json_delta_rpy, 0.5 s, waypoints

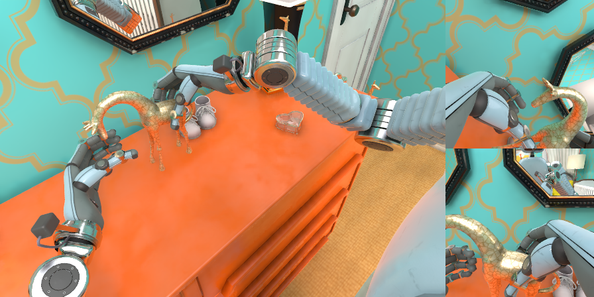R 547 3 1032, 4 65 -76, 100 -3 3, 40, tips 16 57 129, 24 114 128, 7 111 127, -11 118 122, -27 112 107. L 544 116 1019, 3 -99 11, -100 -2 7, 64, tips 16 -50 128, 25 -130 127, 6 -131 127, -11 -131 122, -27 -133 106. Camera 122 201 1358, 57 -45 -69, -67 -74 -7

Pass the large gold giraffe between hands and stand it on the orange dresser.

{"right": {"position": {"x": -0.5, "y": -1.0, "z": 2.3}, "rotation": {"roll": 0.3, "pitch": -0.1, "yaw": 0.0}, "grip": 0.23, "thumb": {"thumb_x": 0.9, "thumb_y": 16.2, "thumb_z": -1.9}, "index": {"index_x": -1.0, "index_y": -15.3, "index_z": -3.3}, "middle": {"middle_x": -0.3, "middle_y": -4.5, "middle_z": -1.5}, "ring": {"ring_x": 0.2, "ring_y": -6.4, "ring_z": -0.7}, "little": {"little_x": 0.0, "little_y": -0.2, "little_z": 0.0}}, "left": {"position": {"x": 0.8, "y": -76.2, "z": 11.1}, "rotation": {"roll": -0.3, "pitch": -0.6, "yaw": 0.5}, "grip": 0.58, "thumb": {"thumb_x": 0.0, "thumb_y": 1.0, "thumb_z": 0.0}, "index": {"index_x": 0.0, "index_y": 1.0, "index_z": 0.0}, "middle": {"middle_x": 0.0, "middle_y": 1.0, "middle_z": 0.0}, "ring": {"ring_x": 0.0, "ring_y": 0.4, "ring_z": 0.0}, "little": {"little_x": -0.1, "little_y": 0.1, "little_z": -0.1}}}
